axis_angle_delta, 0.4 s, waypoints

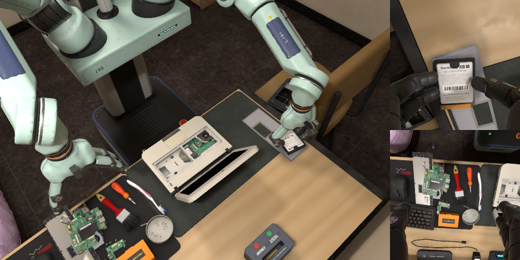R 625 -428 235, 0 0 -100, 0 100 0, 152, tips 0 -92 177, 15 90 178, -15 90 178. L 799 176 19, 0 -1 -100, -24 -97 1, 54, tips 0 39 166, 15 -37 167, -15 -37 167. Camera 1094 -398 958, -48 31 -82, 64 77 -8

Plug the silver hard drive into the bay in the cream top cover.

right position: 0.0 0.0 0.0
left position: 0.0 0.0 0.2; rotation: 0.96 -0.11 -0.25 0.1; gripper: 3.8; thumb: 0.0 -1.4 -0.5; index: 0.0 1.0 -0.3; middle: 0.0 1.0 -0.3
